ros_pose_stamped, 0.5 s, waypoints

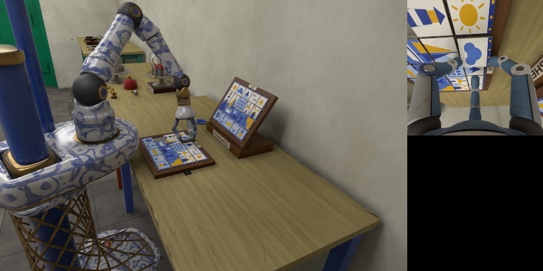R 432 -93 49, -9 -28 -96, 62 -77 17, 46, tips 0 -35 147, 32 19 147, -19 11 143. Base. Camera -302 -875 626, 65 60 -47, 70 -72 4
pose: {position: {x: 0.4316, y: -0.0930, z: 0.0486}, orientation: {x: 0.936, y: 0.318, z: -0.089, w: 0.119}}
gripper: {position: 0.0465}
thumb: {thumb_x: 0.0000, thumb_y: -0.0349, thumb_z: 0.1467}
index: {index_x: 0.0323, index_y: 0.0188, index_z: 0.1468}
middle: {middle_x: -0.0185, middle_y: 0.0108, middle_z: 0.1431}
base: {forward: 0.0000, left: 0.0000, turn_left: 0.000}

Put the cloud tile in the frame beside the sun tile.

pose: {position: {x: 0.4319, y: -0.0922, z: 0.0431}, orientation: {x: 0.935, y: 0.320, z: -0.090, w: 0.120}}
gripper: {position: 0.0533}
thumb: {thumb_x: 0.0000, thumb_y: -0.0392, thumb_z: 0.1467}
index: {index_x: 0.0357, index_y: 0.0203, index_z: 0.1470}
middle: {middle_x: -0.0220, middle_y: 0.0130, middle_z: 0.1432}
base: {forward: -0.0001, left: 0.0000, turn_left: 0.000}
